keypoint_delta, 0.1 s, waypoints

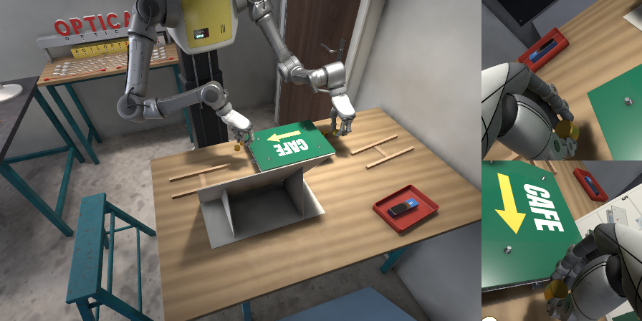R -22 714 813, -1 100 0, 90 1 -43, 18, tips 16 34 134, 25 69 136, 7 67 135, -11 46 60. L 374 714 857, 0 100 0, -42 0 91, 18, tips 16 -34 134, 26 -68 135, 7 -69 135, -11 -46 60. Base. Camera 819, -3 71 70, 100 4 0

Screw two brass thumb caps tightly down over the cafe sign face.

R544500471512500488491500514t501515495i499492497m499494497r500499501 L464499478503500486493501512t501484495i498509497m500507497r500500500 B500500500
